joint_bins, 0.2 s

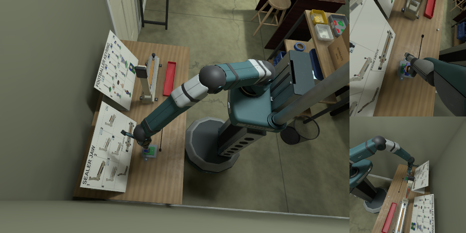R joints -36 60 75 46 150, 565 373 983, 24 55 -80, -33 -73 -60, 0, tips 64 96 80, 23 80 105, 6 87 113. Torso joints 815. Base. Camera 422 592 1987, -1 -41 -91, -99 -15 7

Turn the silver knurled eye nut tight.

128 120 138 126 43 0 128 128 128 128 128 128 127 127 128 128 128 128 128
